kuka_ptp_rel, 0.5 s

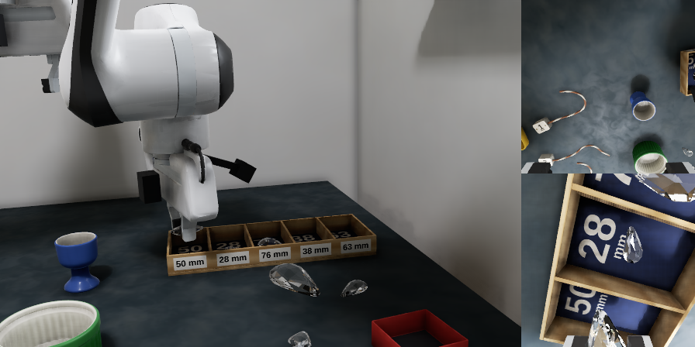R joints 34 36 -9 102 8 43 84, 652 -75 48, 0 0 -100, -89 -45 0, 26. L joints 19 14 5 104 -1 63 24, 633 120 250, 0 0 -100, 0 -100 0, 80. Camera 4 -205 267, 97 3 -22, 2 -100 -4

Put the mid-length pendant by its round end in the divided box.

R: PTP_REL {A1 0.08, A2 0.18, A3 -0.06, A4 0.09, A5 0.13, A6 -0.29, A7 0.42}
R: GRIP(18.6)
